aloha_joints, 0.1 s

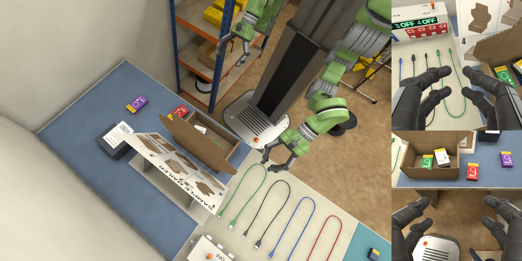R joints -15 -57 70 137 50 -139 143, 349 -138 1042, 65 13 -75, 21 -98 2, 80, tips 18 -48 146, 18 48 147, -18 48 147, -18 -48 146. L joints 17 -23 79 80 53 -115 114, 566 283 1031, 70 -4 -72, -7 -100 -1, 15, tips 18 16 147, 18 -16 146, -18 -16 147, -18 16 147. Torso joints 646. Base. Camera 906 257 1763, -28 -29 -91, -75 66 2
[0.301, -0.401, 1.383, 1.395, 0.919, -2.013, 1.983, 0.12, 0.018, 0.016, 0.147, 0.018, -0.016, 0.146, -0.018, -0.016, 0.147, -0.018, 0.016, 0.147, -0.256, -1.002, 1.216, 2.394, 0.881, -2.421, 2.498, 0.63, 0.018, -0.048, 0.146, 0.018, 0.048, 0.147, -0.018, 0.048, 0.147, -0.018, -0.048, 0.146, 0.646, 0.000, 0.000, 0.000]

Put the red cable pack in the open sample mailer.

[0.300, -0.390, 1.376, 1.383, 0.917, -2.008, 1.979, 0.12, 0.018, 0.015, 0.146, 0.018, -0.016, 0.147, -0.018, -0.016, 0.147, -0.018, 0.016, 0.147, -0.255, -0.995, 1.224, 2.377, 0.881, -2.422, 2.498, 0.64, 0.018, -0.048, 0.146, 0.018, 0.048, 0.146, -0.018, 0.047, 0.147, -0.018, -0.048, 0.146, 0.646, -0.008, -0.001, -0.016]
